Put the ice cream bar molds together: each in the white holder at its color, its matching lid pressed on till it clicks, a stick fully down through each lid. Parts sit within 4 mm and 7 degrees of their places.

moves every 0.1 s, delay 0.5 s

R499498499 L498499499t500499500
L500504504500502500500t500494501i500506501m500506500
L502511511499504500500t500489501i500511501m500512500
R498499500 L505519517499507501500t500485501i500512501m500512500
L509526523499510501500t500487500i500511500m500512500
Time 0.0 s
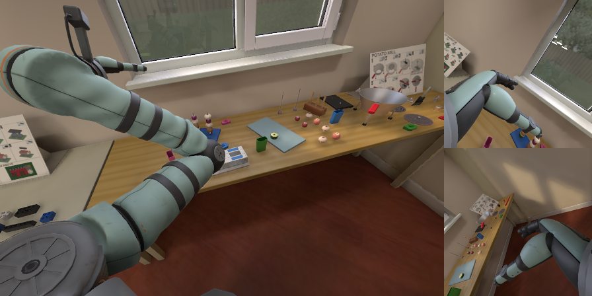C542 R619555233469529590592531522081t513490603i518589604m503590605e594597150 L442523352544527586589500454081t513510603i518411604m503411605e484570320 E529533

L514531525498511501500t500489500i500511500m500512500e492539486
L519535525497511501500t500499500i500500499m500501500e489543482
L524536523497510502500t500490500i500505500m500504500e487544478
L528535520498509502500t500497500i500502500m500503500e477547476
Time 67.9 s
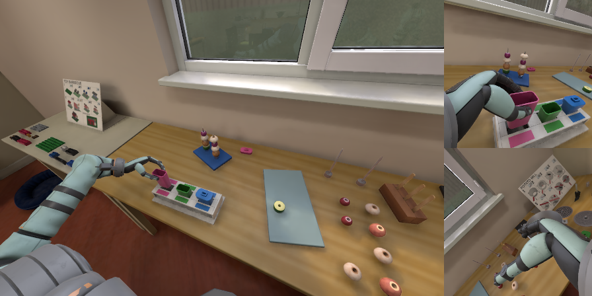C542 R619555233469529590592531522081t513490603i518589604m503590605e594597150 L434609341575559470462501408023t513479605i518444605m504444605e379592262 E529533

L501498499
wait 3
L500502499500501499500
L500506500500502498500
L500510500
L500512500500501499500
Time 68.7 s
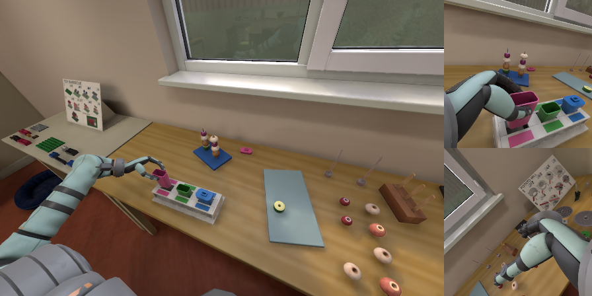C542 R619555233469529590592531522081t513490603i518589604m503590605e594597150 L434609341575559470462501408023t513479605i518444605m504444605e379592262 E529533

L500515500
L500516499
L500514499
L500512499
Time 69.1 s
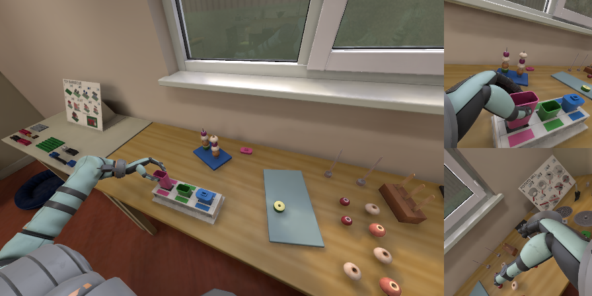C542 R619555233469529590592531522081t513490603i518589604m503590605e594597150 L434611341575558468460502408023t513479605i518444605m504444605e380594262 E529533

L499509499
L499505499
hold
L500499499
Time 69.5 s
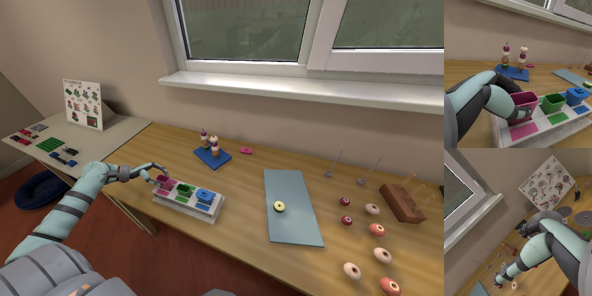C542 R619555233469529590592531522081t513490603i518589604m503590605e594597150 L434618341576557468460502408023t513479605i518444605m504444605e383597262 E529533

hold
Lt500486496i499509497
Lt500489497i500507498m500504498
Lt500496500i500502500m500501500
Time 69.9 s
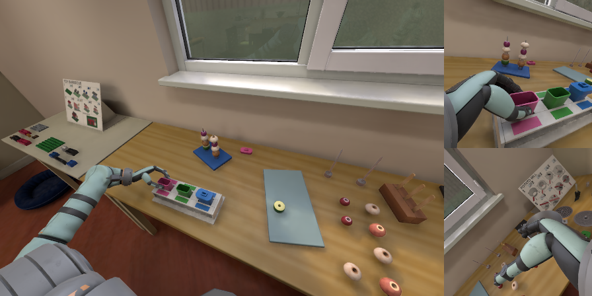C542 R619555233469529590592531522081t513490603i518589604m503590605e594597150 L434622341576557468460502408023t513479605i518444605m504444605e384599262 E529533

L500498499t500501500i500499500m500499500
L500497499i500499500m500498500
Lt500501500i500498500m500498500
Lt500502500i500497500m500497500
Lt500505500i500494500m500494500
Lt500505500i500494500m500493500
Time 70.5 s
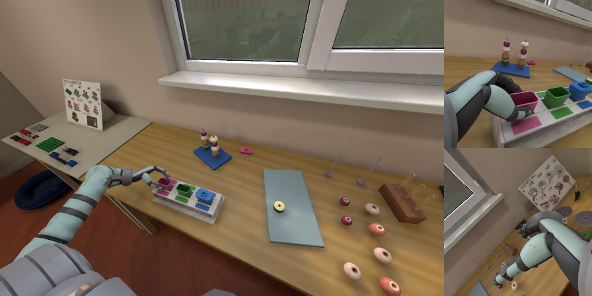C542 R619555233469529590592531522081t513490603i518589604m503590605e594597150 L434622341576557468460502408024t513480605i518444606m504444605e384599262 E529533

Lm500495500
hold
L499496500t500502500i500498500m500498500
L498490500t500505500i500494500m500495500
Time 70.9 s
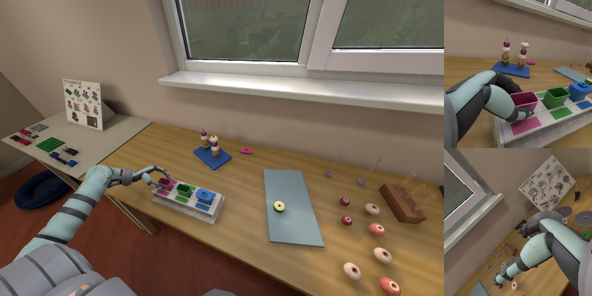C542 R619555233469529590592531522081t513490603i518589604m503590605e594597150 L434622341576557468460502408028t513482605i518441606m504442605e384599262 E529533

L500484501501500501500i500495500
L506480503501500503500
L515479504502500504500
L527481506503499507500e498494511
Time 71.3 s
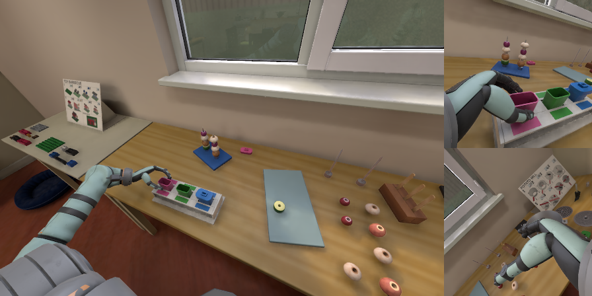C542 R619555233469529590592531522081t513490603i518589604m503590605e594597150 L434622341576557468460502408039t513486605i518436606m504435606e384599262 E529533

L538485507504499509500
L547488508505499511500
L553490508505499512500
L554492509505499512500e508489538
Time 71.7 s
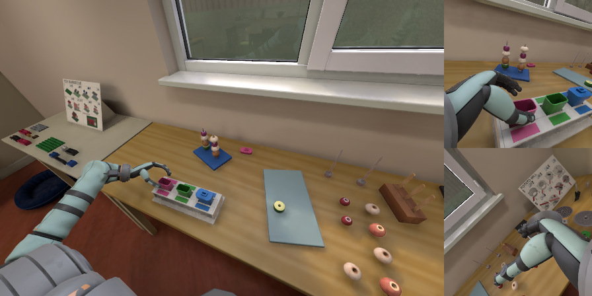C542 R619555233469529590592531522081t513490603i518589604m503590605e594597150 L436616342574560469460502408048t513491605i518431606m504430605e382595264 E529533

L554494511505499511500e515492543
L553495513505498511500e522494547
L552497516505498512500e530497549
L550499520505499511500e539501548
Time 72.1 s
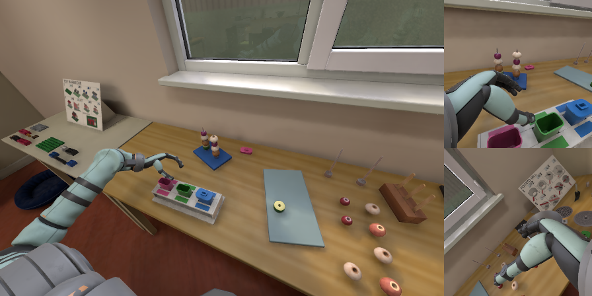C542 R619555233469529590592531522081t513490603i518589604m503590605e594597150 L453610346564572473460501408048t513491605i518430606m504430605e382591274 E529533

L548502524505499511500e545504545
L545505529504499511500e551505541
L542507533504499510500e553505535
L537509536504498510500e554503528
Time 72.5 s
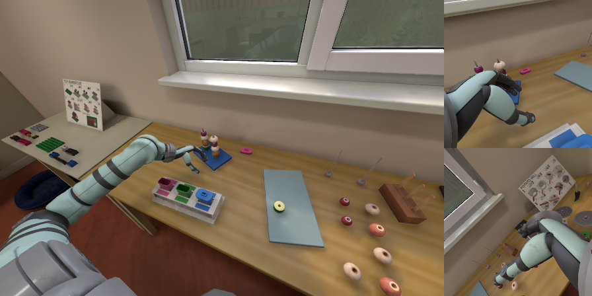C542 R619555233469529590592531522081t513490603i518589604m503590605e594597150 L474609350552582479462501408048t513491605i518430606m504430605e388588289 E529533

L532512539504498510500e553501523
L527513543504499510500
L521516544504499509500
L514516541504498508500
